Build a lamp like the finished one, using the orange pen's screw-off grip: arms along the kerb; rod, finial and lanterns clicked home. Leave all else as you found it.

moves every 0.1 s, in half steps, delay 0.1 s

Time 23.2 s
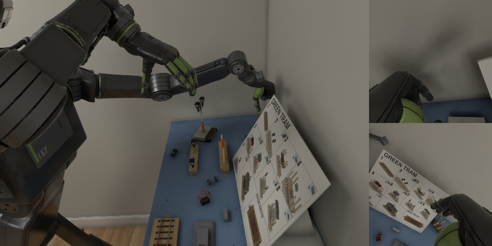C530 R479550389500600500599500485096t515488623i521606624m504606625r487607622l472604602e443520319 L559614471500600500407500462022t515479624i515428625m506456574r490460566l479461559e461581474

L496510498
L496512498
L496518498
L496526500
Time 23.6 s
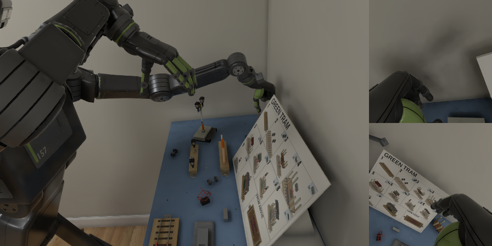C530 R479550389501600500599499485096t515488623i521606624m504606625r487607622l472604602e443520319 L559615471501600500407501462020t515477624i515428625m506456574r490460566l479461559e461581473

L496530500
L496530503t502501501
hold
Lt503502502
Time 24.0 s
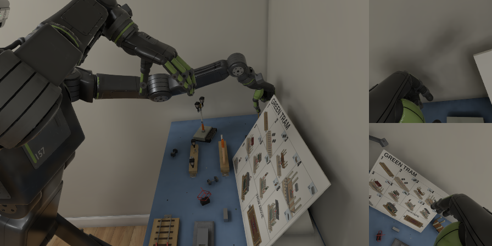C530 R479550388501600500599499485096t515488623i521606624m504606625r487607622l472604602e443520319 L559615471501600500407501463021t513478623i515428625m506456574r490460566l479461559e461581473

L496530503
Lt504502502
L496536503
L496540503t505502502
hold
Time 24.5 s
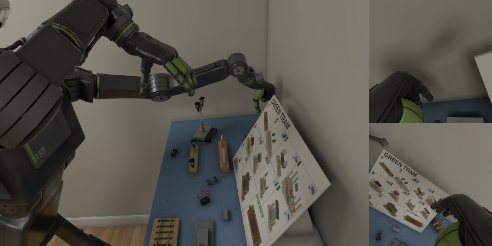C530 R479550388501600500599499485096t515488623i521606624m504606625r487607622l472604602e443520319 L559615471501600500407501463021t513479624i515428625m506456574r490460566l479461559e461581472

hold
Lt506503501
hold
L496540503t506503501
L496526503t506503501
L496510503
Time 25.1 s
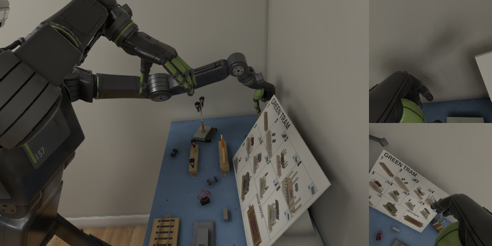C530 R478550388501600500599499485096t515488623i521606624m504606625r487607622l472604602e443520319 L559615471501600500407501463021t514478624i515428625m506456574r490460566l479461559e462581472

L496490500t506503501e496498513
L488472496
L464466491t501500500
L438476485t496498499
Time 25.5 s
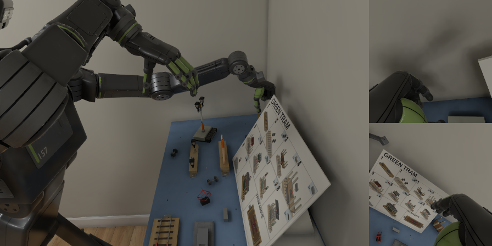C530 R480551389500600500599500485096t515488623i521606624m504606625r487607622l472604602e443520319 L559613471500600500407500462024t520481625i515428625m506456574r490460566l479461559e461580474

L419494479501502498500t495498499
L407508476500504500500
L402518476498506499500
L402522476500506500500
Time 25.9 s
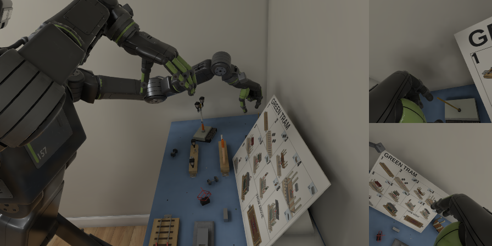C530 R479550389501600500599499485096t515488623i521606624m504606625r487607622l472604602e443520319 L543611467502600501407502464022t516479624i515428625m506456574r490460566l479461559e451589486

L403526476500506500500
L403530476500506500500e441518547
L403534476500506500500
L405534475
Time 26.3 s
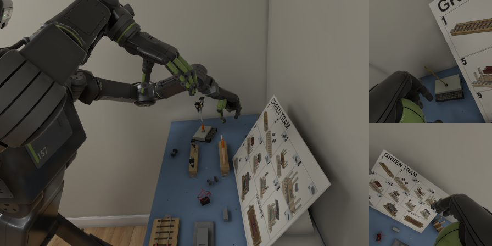C530 R479550389500600500599500485096t515488623i521606624m504606625r487607622l472604602e443520319 L521618462503600501405503468022t515479624i515428625m506456574r490460566l479461559e437595497

L407538476500504500500
L409542477500506500500
L411546478500506500500
L414546479500504500500
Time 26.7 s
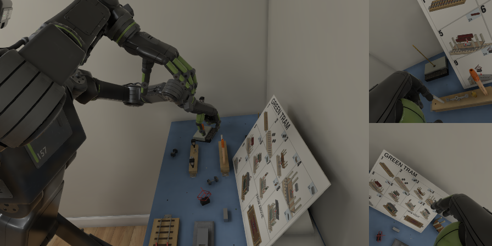C530 R479550389500600500599500485096t515488623i521606624m504606625r487607622l472604602e443520319 L501627457504600501404504472022t515479624i515428625m506456574r490460566l479461559e424598505

L425546480500504500500
L439546483
L461540489
L479530494
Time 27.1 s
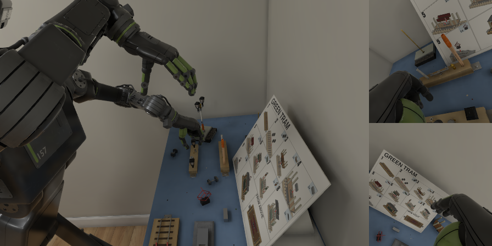C530 R479550389501600500599499485096t515488623i521606624m504606625r487607622l472604602e443520319 L485637453505600501403505475022t515479624i515428625m506456574r490460566l479461559e414599509

L491514496
hold
L498498499
hold
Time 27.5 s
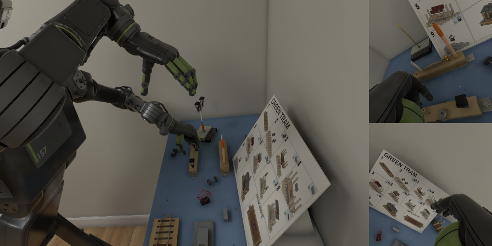C530 R479550389500600500599500485096t515488623i521606624m504606625r487607622l472604602e443520319 L482642453504600501403504475022t515479624i515428625m506456574r490460566l479461559e411601509

hold
hold
L500498500
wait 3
L497512496t500495500i500505500
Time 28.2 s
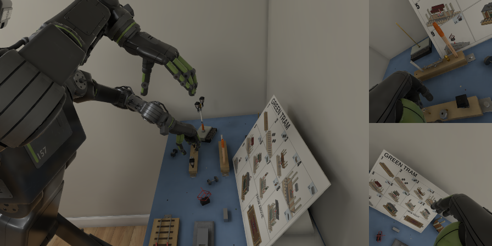C530 R479550389501600500599499485096t515488623i521606624m504606625r487607622l472604602e443520319 L482642453504600501403504475022t515479624i515428625m506456574r490460566l479461559e411600509

L497528496
L497532496i500505500
L498528499t500496500i500505500e496504498
L498516499t500496500i500505500
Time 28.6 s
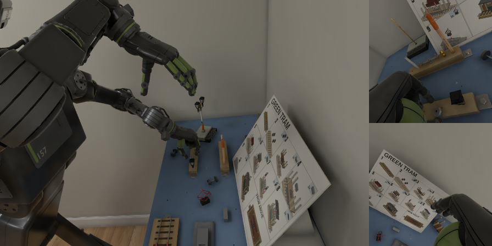C530 R479550389501600500599499485096t515488623i521606624m504606625r487607622l472604602e443520319 L482648452504600501403504475015t515474624i515433625m506456574r490460566l479461559e410602508

Lt500496500i500505500
Lt499496500i500505500
Lt499496500i500505500
Lt500496500i501505500
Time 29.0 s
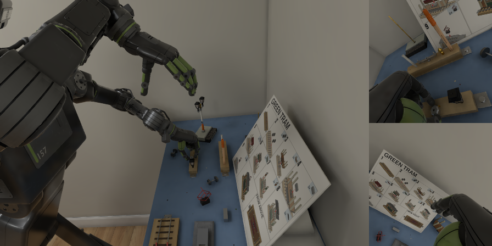C530 R479550389501600500599499485096t515488623i521606624m504606625r487607622l472604602e443520319 L482649453504600501403504475007t515469624i515439626m506456574r490460566l479461559e410602508

Lt500495500i501506500
Lt500499500i500501500
Lt501496498i501505498m500500499r500500499l500500499
Lt501494498i501506498m500500497r500500497l500500497
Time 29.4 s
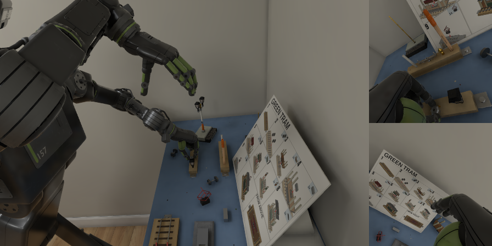C530 R479550389501600500599499485096t515488623i521606624m504606625r487607622l472604602e443520319 L482649453504600501403504475004t515468625i516441626m506456574r490460566l479461559e410602508

L498490499t501492498i501507498
L500478500m500500497r500500497
L513464502500498500500m500500497r500500497l501499498
L527454504502496501500t501494499m500500497l501499498
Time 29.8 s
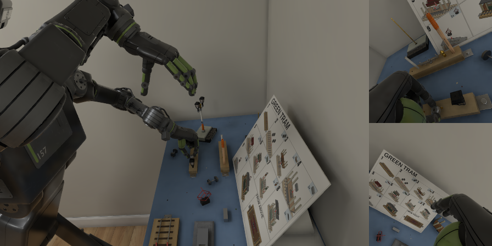C530 R479550389501600500599499485096t515488623i521606624m504606625r487607622l472604602e443520319 L483646453504600501403504474002t515467624i516442626m507456571r490460563l479461556e410602508

L547444510500492500500
L564438514500490500500m500500497r500499498l500500498
L575440515500488500500
L579442517501486498500
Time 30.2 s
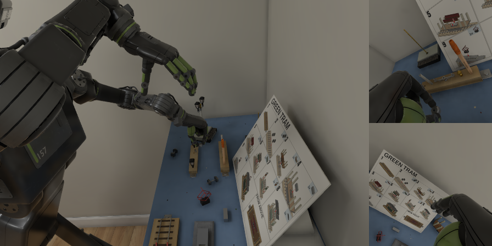C530 R479550389501600500599499485096t515488623i521606624m504606625r487607622l472604602e443520319 L495634456504600501405504468003t515467625i516442626m507456567r490460560l479460554e418601505

L581444518501484498500
L583446517501484498500
L583450517500484500500
L584454520500484500500
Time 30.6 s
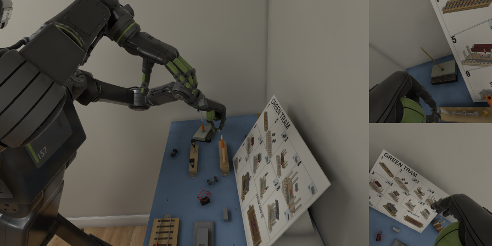C530 R479550389501600500599499485096t515488623i521606624m504606625r487607622l472604602e443520319 L514623460504600502410504457003t515467625i516442626m507456566r490459559l479460553e432600497

L587456519501484498500e563470458
L587458519501484498500
L589460520501484498500
L589468520501486498500
